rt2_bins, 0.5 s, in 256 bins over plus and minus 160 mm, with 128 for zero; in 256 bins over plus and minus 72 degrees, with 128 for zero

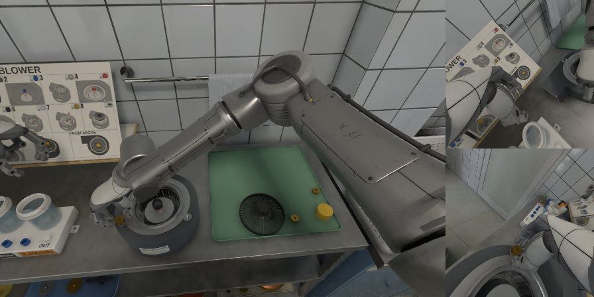R 454 257 117, 0 -1 -100, -19 98 -1, 29, tips 15 29 134, 26 74 135, 6 74 135, -10 44 71. L 530 439 277, 0 0 -100, -94 34 0, 40, tips 14 -22 134, 25 -79 135, 7 -79 135, -11 -43 71. Base. Camera 137 -3 663, 72 -7 -69, -9 -100 0

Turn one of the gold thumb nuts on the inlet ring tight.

0 127 128 126 128 128 208 195 128 132 128 127 124 128 129 126 128 128 128 128 128 127 128 128 128 128 155 128 128 128 128 128 128 128 128 128 128 128 128 128 128 128
